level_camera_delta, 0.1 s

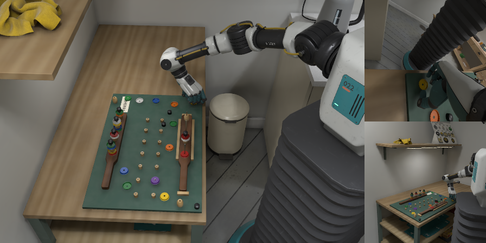R 52 1027 1139, 0 100 0, 80 0 -60, 24, tips 16 20 106, 16 74 108, 6 44 74, -10 40 66, -21 39 60. Base. Camera 1048, 0 71 70, 100 0 0

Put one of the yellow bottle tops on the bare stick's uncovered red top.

R500508500500500500501t500500500i500500500m500500500r500500500l500500499
